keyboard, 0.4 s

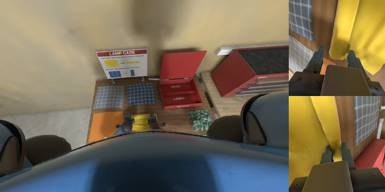R 68 890 247, -7 70 71, -7 -71 70, 24. L -130 871 217, -4 86 50, 10 50 -86, 58. Base. Head -6 63. Camera 920, 0 89 46, 100 0 0

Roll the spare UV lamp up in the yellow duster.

R> x5 L> d1 r3 w7 k17 l1
